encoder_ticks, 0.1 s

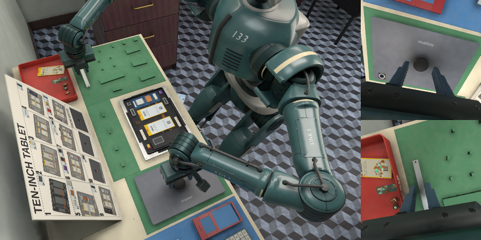R joints 90 41 -100 80 -99 89 -50, 540 -294 887, 0 -24 -97, -100 -1 0, 23. L joints 93 65 -101 119 87 -82 -35, 387 269 896, 0 0 -100, 100 1 0, 54. Torso joints 370. Base. Camera 557 536 1693, -28 -48 -83, -90 43 5
3068,2509,912,2959,917,3060,1476,23,3105,2784,894,3406,3038,1118,1651,54,370,0,0,2048

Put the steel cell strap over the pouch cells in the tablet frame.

3065,2508,912,2957,916,3058,1476,23,3105,2784,895,3406,3038,1118,1651,54,370,0,0,2048
